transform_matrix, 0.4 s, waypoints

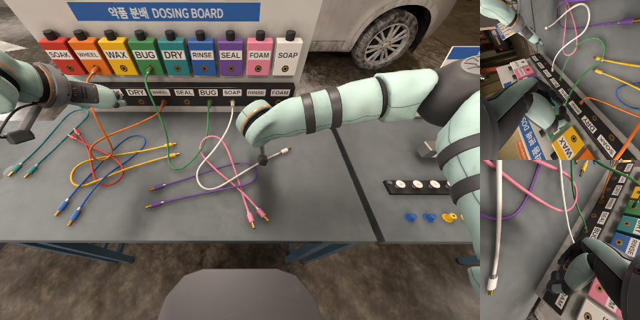R 552 -62 944, 52 -59 -62, 57 78 -26, 9, tips 14 21 91, 15 50 92, 5 37 63. L 500 303 1075, 69 41 -60, -31 91 27, 0, tips 15 -31 91, 15 -47 92, 5 -36 63. Base. Head 0 45. Camera 156 2 1328, 58 0 -81, 0 -100 0
right matrix: -0.637 0.572 0.517 0.552 0.221 0.778 -0.589 -0.062 -0.739 -0.261 -0.622 0.944; gripper: 0.009; thumb: 0.014 0.021 0.091; index: 0.015 0.050 0.092; middle: 0.005 0.037 0.063
left matrix: -0.655 -0.312 0.688 0.500 -0.002 0.912 0.411 0.303 -0.756 0.268 -0.598 1.075; gripper: 0.000; thumb: 0.015 -0.031 0.091; index: 0.015 -0.047 0.092; middle: 0.005 -0.036 0.063
base: 0.000 0.000 0.000
head: 0.000 0.785

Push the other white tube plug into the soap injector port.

right matrix: -0.570 0.727 0.384 0.531 0.333 0.631 -0.701 -0.108 -0.751 -0.272 -0.602 0.914; gripper: 0.002; thumb: 0.014 0.029 0.091; index: 0.016 0.051 0.092; middle: 0.005 0.036 0.062
left matrix: -0.655 -0.312 0.689 0.500 -0.001 0.911 0.412 0.303 -0.756 0.269 -0.597 1.075; thumb: 0.015 -0.032 0.091
